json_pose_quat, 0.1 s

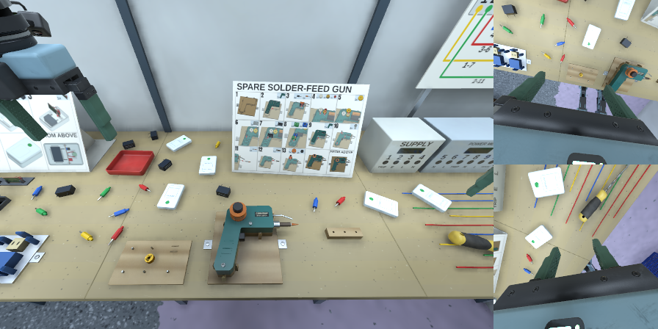R 415 -509 174, -1 0 -100, -76 -65 0, 62. L 458 289 313, 0 0 -100, 0 -100 0, 110. Base. Head 0 45. Camera 203 0 492, 71 0 -71, 0 -100 0
{"right": {"position": [0.415, -0.509, 0.174], "rotation": [0.001, -0.908, 0.418, 0.003], "gripper": 0.062}, "left": {"position": [0.458, 0.289, 0.313], "rotation": [0.001, 1.000, 0.000, 0.000], "gripper": 0.110}, "base": [0.000, 0.000, 0.000], "head": [-0.002, 0.786]}

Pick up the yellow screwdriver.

{"right": {"position": [0.410, -0.536, 0.128], "rotation": [0.002, -0.793, 0.609, 0.003]}, "head": [-0.001, 0.784]}
